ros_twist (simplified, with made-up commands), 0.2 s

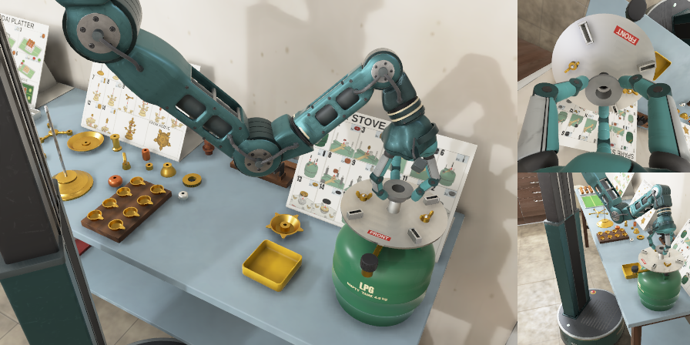R 557 -177 316, 0 0 -100, -58 81 0, 52, tips 0 -35 153, 30 17 152, -29 17 152. Base. Camera 36 -788 928, 28 74 -61, 94 -35 0

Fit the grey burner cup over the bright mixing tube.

twist: {linear: {x: 0.001, y: 0.005, z: -0.014}, angular: {x: 0.00, y: 0.00, z: 0.00}}
gripper: {position: 0.037}
thumb: {thumb_x: 0.000, thumb_y: 0.000, thumb_z: 0.000}
index: {index_x: 0.000, index_y: 0.000, index_z: 0.000}
middle: {middle_x: 0.000, middle_y: 0.000, middle_z: 0.000}
cmd_vel: {linear: {x: 0.000, y: 0.000}, angular: {z: 0.00}}
